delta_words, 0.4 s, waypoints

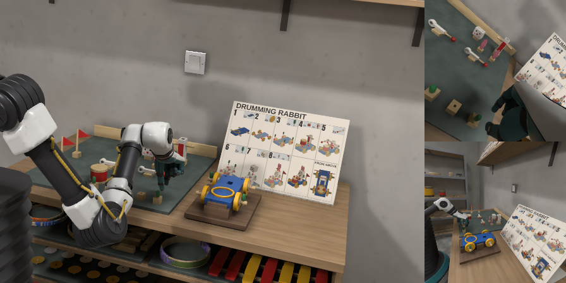R -92 609 1372, 2 100 4, 28 -5 96, 10, tips 15 29 125, 15 64 125, 7 44 74, -10 40 66, -21 39 60. Base. Camera 690, 3 32 95, 100 -9 0

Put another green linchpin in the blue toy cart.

R left 16 down 31 away 1 tipaway 0 open 1t500500500i500500499m500500500l500500500 B500500500
